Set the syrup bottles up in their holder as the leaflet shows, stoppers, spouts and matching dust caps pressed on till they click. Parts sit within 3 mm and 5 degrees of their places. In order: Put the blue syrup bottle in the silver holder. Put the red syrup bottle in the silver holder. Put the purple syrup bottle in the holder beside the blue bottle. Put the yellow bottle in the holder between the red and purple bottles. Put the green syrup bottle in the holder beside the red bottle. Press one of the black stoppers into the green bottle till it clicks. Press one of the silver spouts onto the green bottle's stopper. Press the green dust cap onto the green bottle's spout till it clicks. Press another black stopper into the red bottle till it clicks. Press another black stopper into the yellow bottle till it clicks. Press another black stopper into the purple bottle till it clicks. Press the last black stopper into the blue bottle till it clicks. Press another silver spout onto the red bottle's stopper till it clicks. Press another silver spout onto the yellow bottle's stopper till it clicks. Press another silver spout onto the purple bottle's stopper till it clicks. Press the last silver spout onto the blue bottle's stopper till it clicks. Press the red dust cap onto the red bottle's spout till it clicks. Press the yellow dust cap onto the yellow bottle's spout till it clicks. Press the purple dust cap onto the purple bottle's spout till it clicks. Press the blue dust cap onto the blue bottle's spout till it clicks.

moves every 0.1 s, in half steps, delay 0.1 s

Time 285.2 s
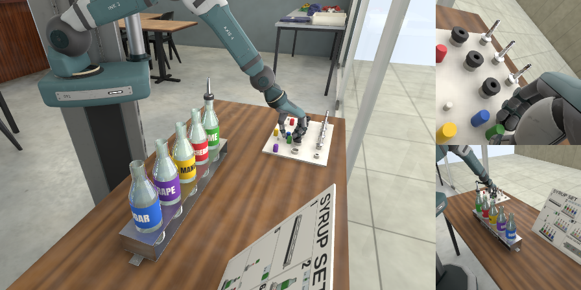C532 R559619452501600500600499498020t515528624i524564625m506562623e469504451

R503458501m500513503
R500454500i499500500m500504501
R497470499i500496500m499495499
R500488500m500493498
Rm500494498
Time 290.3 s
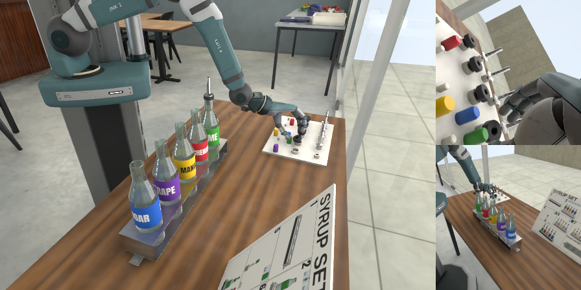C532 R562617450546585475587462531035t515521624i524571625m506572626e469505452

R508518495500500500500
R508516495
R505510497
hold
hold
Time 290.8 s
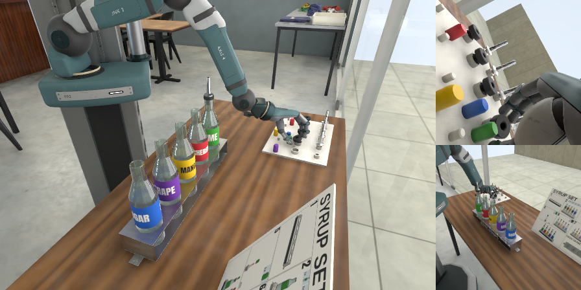C532 R565621449545585474588463531035t515521624i524571625m506572626e471510451

Rt501505500i500496500m500494499
hold
Rt500505500i500495500m500495500
Rt500504500i500495500m500496500
Rt500504500i499500500m500496500
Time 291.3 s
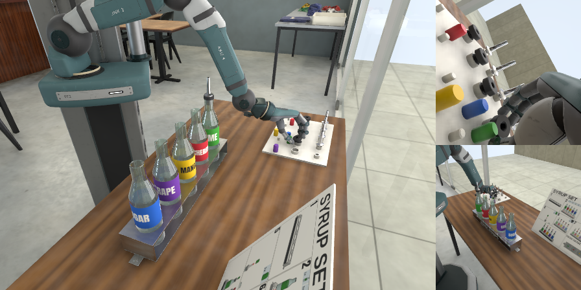C532 R565621449545585474588463531026t515526624i524568625m506566625e471510451

Rt500499500m500495500
Rt500503499i499497499m500499499
Rt501507498i500494499m500498499
R500500500501500502500t501510498i500494499m500497498
R502496499501500509500
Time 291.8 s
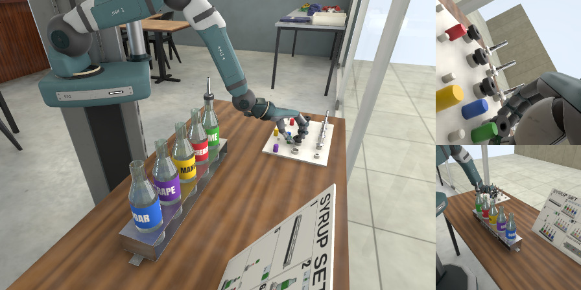C532 R565621449545585474588463531024t515527624i524567625m506565625e471510451

R503492501501500516500
R504488499500500522500i499494499m500496499
R507488500501500523500
R507486500500500526500
R507486500500500526500
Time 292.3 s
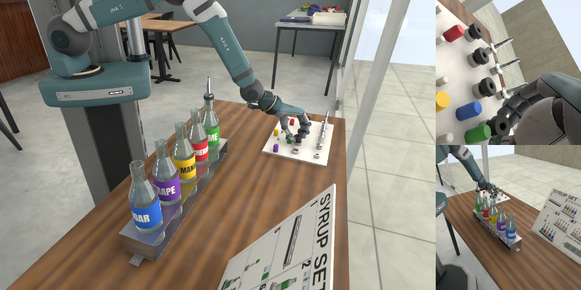C532 R565619449531592475592477530022t515528624i524566626m506564625e470507451

R507484500499500524500t500509498
R507482500499500524500t500508498
R508482497500500526500
R504484492501502523500t501508498
R489490469500504514500
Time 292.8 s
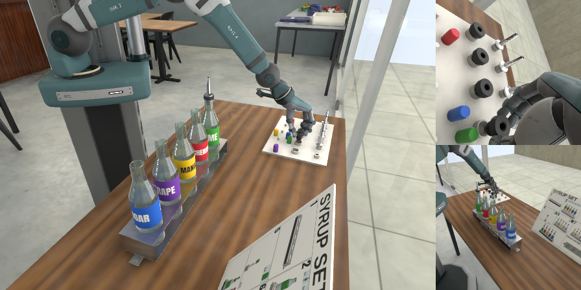C532 R566616448509596475595499531022t515528624i524566626m506564625e469505451

R475496447500508507500
R471500438501510502500
R475502447500510500500
R485502469
R494500487
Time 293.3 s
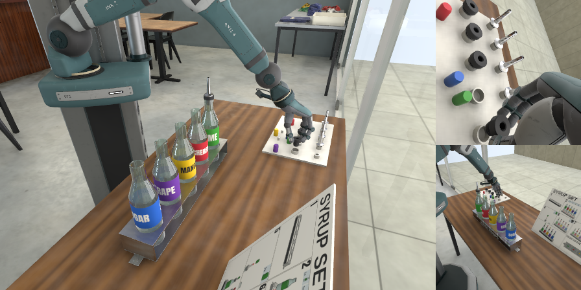C532 R561615436503597475597503524022t515528624i524566626m506564625e468503446

hold
hold
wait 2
R500508500
R500516500
R500522500
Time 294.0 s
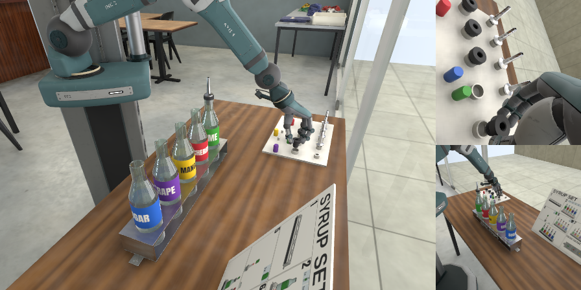C532 R561616436503597475597503524022t515528624i524566626m506564625e468503445

R500522500
R498520501
R500514500
hold
R500502500
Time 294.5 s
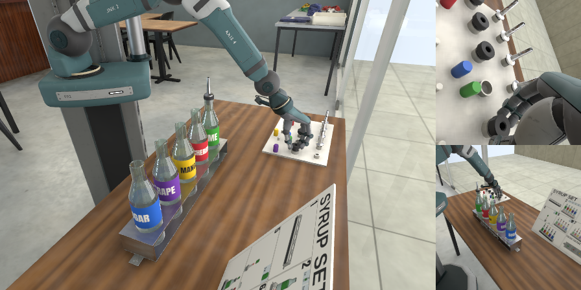C532 R561621436503597475597503524022t515528624i524566626m506564625e469506445

hold
hold
Rt500504499i499497499m500499499
Rt500501500i500499500m500499500
Rt500498500i500502500m500502500
Rt500496500i500504500m500504500
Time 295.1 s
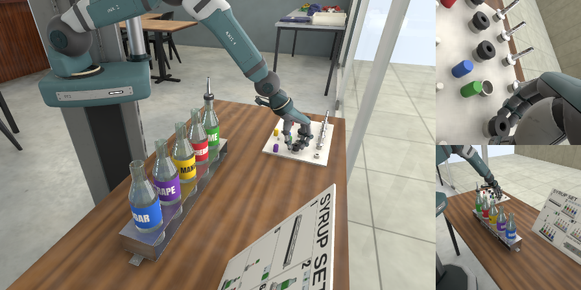C532 R561621436503597475597503524024t515527624i524567626m506564625e469506445

Rt500494500i500506500m500508500
hold
Rt500498500i500502500m500504500
hold
R498490504
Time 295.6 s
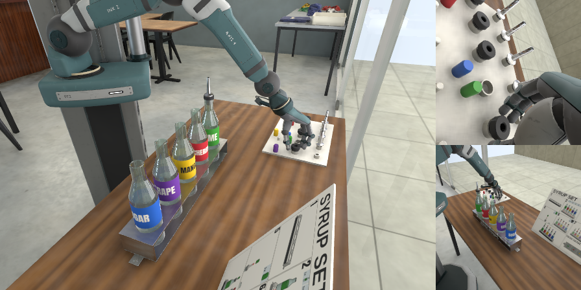C532 R561621436503597475597503524036t515521624i524572626m506572625e469506445

R498470508503502501500
R498462516506506501500
R498470523510510501500
R497484528513514498500
R497490528515516497500
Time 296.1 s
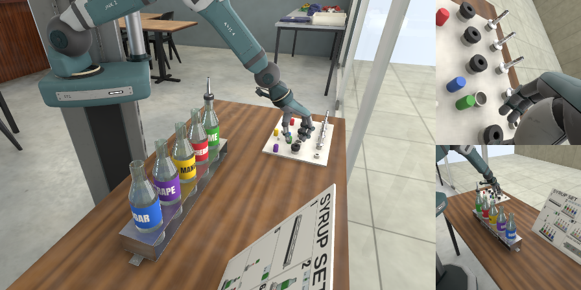C532 R560615440502598479598502519036t515522624i524572626m506572625e468502446

R497492528514516500500
R497492528514516500500
R500490529514516500500
R497490528514516500500
R498490525514514500500
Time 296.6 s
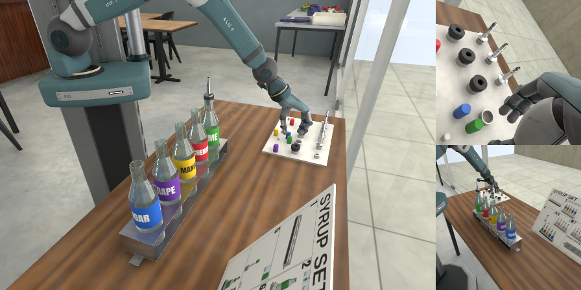C532 R560613447500600493600500505036t515522624i524572626m506572625e467500449

R497494521512512500500
R497496514507508500500
R498498508
hold
hold
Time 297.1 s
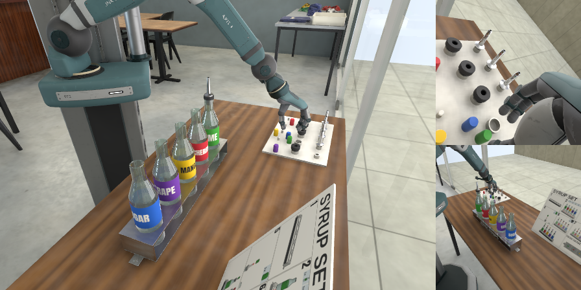C532 R559612452500600500600500497036t515522624i524572626m506572625e466498451

hold
R500524500t500505500i500494499m500495500
R499548498
R499554498t500505500i500495500
R502538499t500507499i499497500m500498499
R500520500t500501500i500499500m500499500
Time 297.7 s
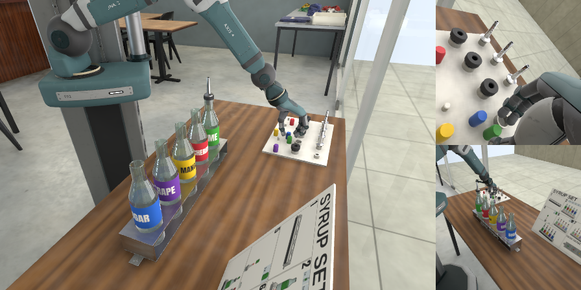C532 R559619451500600500600500497026t515526624i524567625m506567625e468503450

Rt500506498i499497499m500496499
Rt500498500i500501500m500500501
Rt500498501
Rt500500502i501497501m500496501
Rt500502501
Rt500505500i500495500m500494500
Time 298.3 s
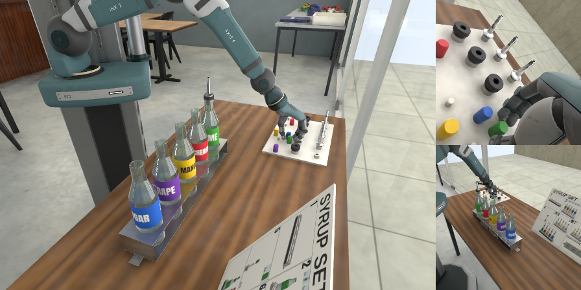C532 R559622451500600500600500497023t515528624i524566625m506565626e469505450

Rt500507500i500494500m500494500
Ri500494500m500494500
Rt500505500i500494500m500494500
Rt500504499i499498499m500498499
Rt500508497i499497498m500497497
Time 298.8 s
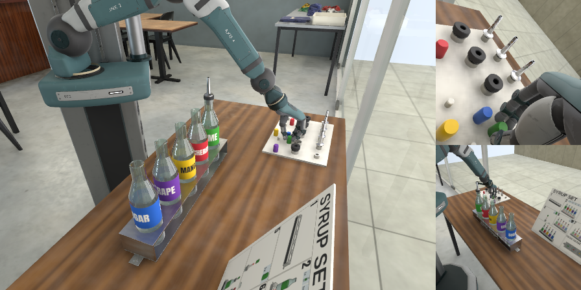C532 R559622451500600500600500497010t515533626i524558626m507558627e469505450

Rt501513496i499496498m500496497
Ri499495498m499495497
R498496501t501512496
R496472501500502500500
R489444498m500495498
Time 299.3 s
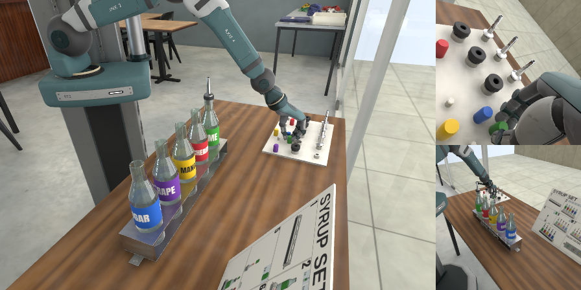C532 R559621451500600500600500497008t515535625i524558625m506558625e469505450

R469420489500502500500
R449410483500504500500
R435408481
R428410478499504503500
R424414476499506503500
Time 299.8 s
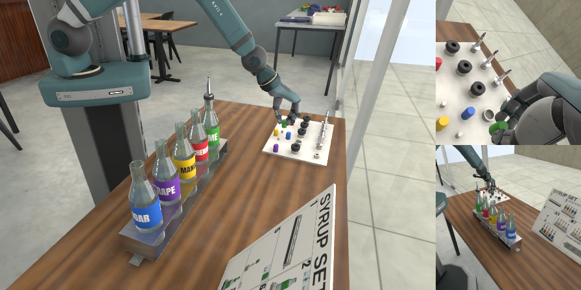C532 R550602449501600500600499495008t515535624i524559625m506558625e459487449

R421416475501506502500
R419416474501506502500
R419418474499506503500
R419418474499506503500
R419420474499506503500
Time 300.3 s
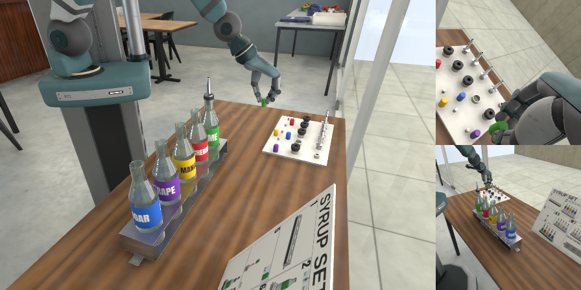C532 R530580443501600500599499490008t515535624i524559625m506558625e437467448

R419418474499508503500
R419418474501508502500
R418420473501508502500
R416424471499510503500
R411430470499510503500
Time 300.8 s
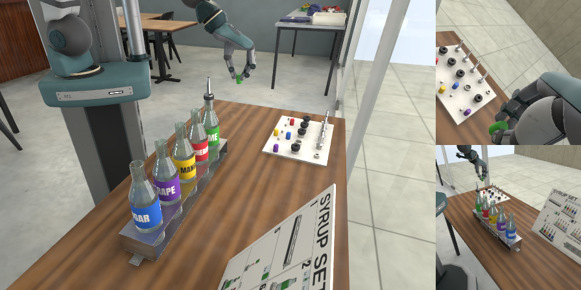C532 R509560437501600500599499483008t515535624i524559625m506558625e410455450

R411444470499512503500
R429480475500510500500
R454514485501506502500
R479520490499504503500
hold
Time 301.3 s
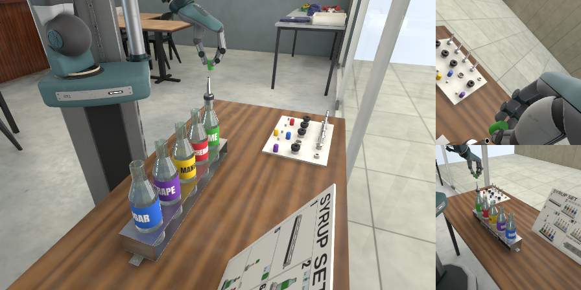C532 R490551431501600500597499475008t515535624i524559625m506558625e388453453

R498500497
hold
hold
hold
R497506499
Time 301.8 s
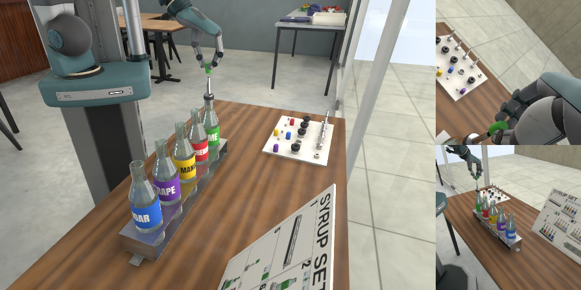C532 R489552431500600500597500474008t515535624i524559625m506558625e388453453

R497512499t501510497i498493498
R497518499
R500518500
R500518500
R500518500
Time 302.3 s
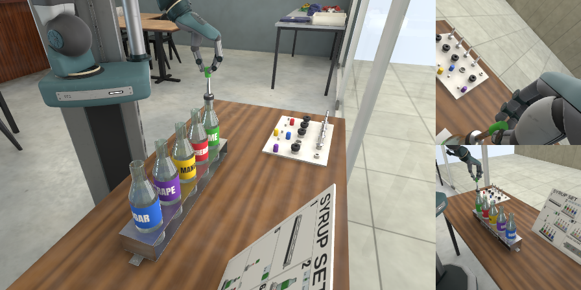C532 R489555431500600500597500474008t515535624i524559626m506557625e390453453

R500512500
hold
hold
R502506499t501513496i499492497
R502516499t502521492i498489496m500491496
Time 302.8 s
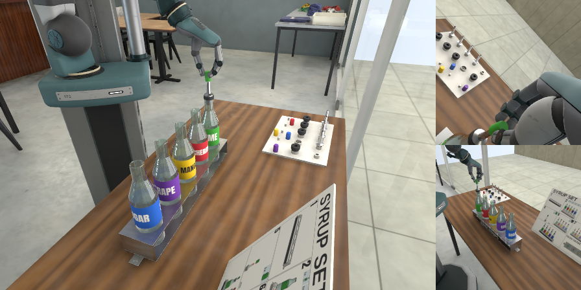C532 R489557431500600500597500474008t515535624i524559626m506557625e392453452

R502522499t503524490i498487495m499489495
R500522500t503525490
R498520501i497487495
R498522501t503523491
R500522500
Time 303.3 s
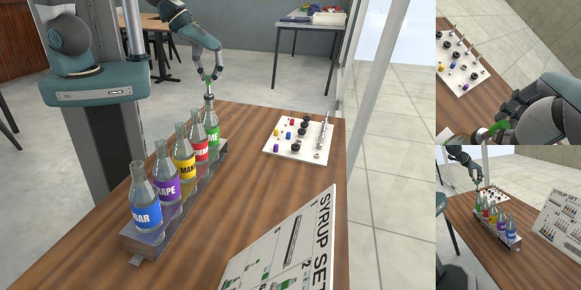C532 R489561431501600500597499474005t514537624i524558625m505556625e395453452

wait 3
R497514499t503517494i498491497m501492497
R497510499t502513496i499494498m501495498
R498508501t501510497i499495499m501496499
R498504501t500507498i499496499m500497499
R498502501t500506498i499497499m500498499
